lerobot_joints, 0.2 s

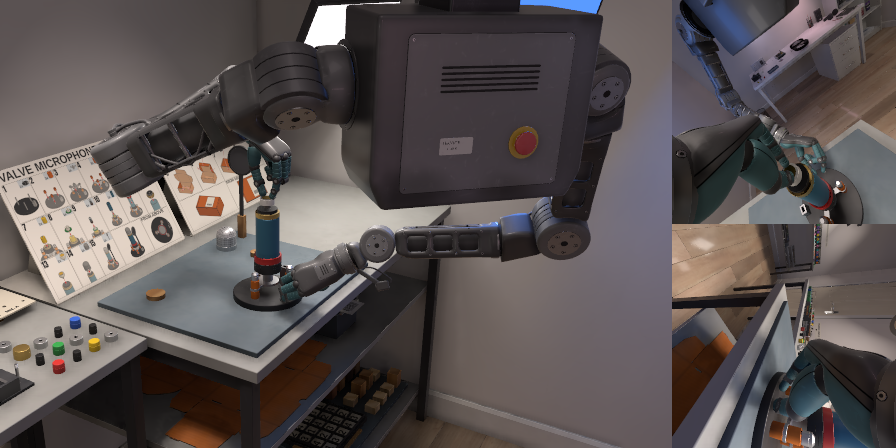R joints 17 16 -70 93 37 -24 -82, 356 170 37, 67 40 -62, -50 86 2, 5, tips 14 32 124, 16 60 125, 6 44 74, -10 40 66. L joints 46 47 -48 102 101 -103 -88, 417 202 249, 0 1 -100, 75 67 1, 0, tips 15 -36 124, 15 -60 126, 6 -44 74, -10 -40 66. Torso joints 503. Base. Camera -975 498 738, 89 -28 -37, -29 -96 3
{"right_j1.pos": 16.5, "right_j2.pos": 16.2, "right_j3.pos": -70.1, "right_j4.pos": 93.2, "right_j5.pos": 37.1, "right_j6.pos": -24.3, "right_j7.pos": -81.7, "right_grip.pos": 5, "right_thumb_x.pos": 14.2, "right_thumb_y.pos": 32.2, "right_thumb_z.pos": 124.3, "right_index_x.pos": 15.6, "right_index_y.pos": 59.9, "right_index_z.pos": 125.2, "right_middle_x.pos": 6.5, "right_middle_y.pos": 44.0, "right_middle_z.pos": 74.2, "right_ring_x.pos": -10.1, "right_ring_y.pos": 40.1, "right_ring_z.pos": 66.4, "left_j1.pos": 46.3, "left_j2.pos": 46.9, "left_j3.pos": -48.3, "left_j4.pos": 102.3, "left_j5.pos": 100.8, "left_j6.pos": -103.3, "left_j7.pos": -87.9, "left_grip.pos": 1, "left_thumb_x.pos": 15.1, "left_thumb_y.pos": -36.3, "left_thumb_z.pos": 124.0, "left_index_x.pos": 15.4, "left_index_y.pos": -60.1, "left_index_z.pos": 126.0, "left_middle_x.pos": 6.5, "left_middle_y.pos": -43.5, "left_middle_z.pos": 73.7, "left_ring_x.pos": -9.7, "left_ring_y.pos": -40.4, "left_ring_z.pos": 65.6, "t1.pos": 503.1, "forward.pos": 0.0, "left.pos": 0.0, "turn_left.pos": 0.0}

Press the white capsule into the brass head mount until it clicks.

{"right_j1.pos": 16.4, "right_j2.pos": 16.3, "right_j3.pos": -70.2, "right_j4.pos": 92.2, "right_j5.pos": 37.0, "right_j6.pos": -24.8, "right_j7.pos": -81.5, "right_grip.pos": 0, "right_thumb_x.pos": 22.1, "right_thumb_y.pos": 37.2, "right_thumb_z.pos": 123.3, "right_index_x.pos": 17.6, "right_index_y.pos": 50.9, "right_index_z.pos": 122.2, "right_middle_x.pos": 6.4, "right_middle_y.pos": 43.9, "right_middle_z.pos": 73.5, "right_ring_x.pos": -10.1, "right_ring_y.pos": 40.1, "right_ring_z.pos": 66.5, "left_j1.pos": 46.0, "left_j2.pos": 46.9, "left_j3.pos": -48.5, "left_j4.pos": 102.4, "left_j5.pos": 100.6, "left_j6.pos": -103.0, "left_j7.pos": -88.1, "left_grip.pos": 3, "left_thumb_x.pos": 15.1, "left_thumb_y.pos": -33.6, "left_thumb_z.pos": 124.8, "left_index_x.pos": 14.8, "left_index_y.pos": -60.8, "left_index_z.pos": 126.2, "left_middle_x.pos": 6.5, "left_middle_y.pos": -43.6, "left_middle_z.pos": 73.9, "left_ring_x.pos": -9.7, "left_ring_y.pos": -40.4, "left_ring_z.pos": 65.8, "t1.pos": 502.1, "forward.pos": 0.0, "left.pos": 0.0, "turn_left.pos": 0.0}
